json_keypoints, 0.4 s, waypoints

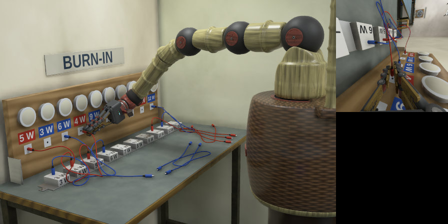R 836 -193 890, 49 79 -36, 11 35 93, 10. Base. Camera 238 1284 1309, 17 -96 -22, -98 -17 -3
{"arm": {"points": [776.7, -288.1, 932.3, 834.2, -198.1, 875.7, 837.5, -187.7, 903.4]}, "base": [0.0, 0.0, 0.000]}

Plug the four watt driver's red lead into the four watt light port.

{"arm": {"points": [786.2, -293.1, 934.5, 844.8, -201.8, 882.1, 847.0, -194.8, 900.7]}}
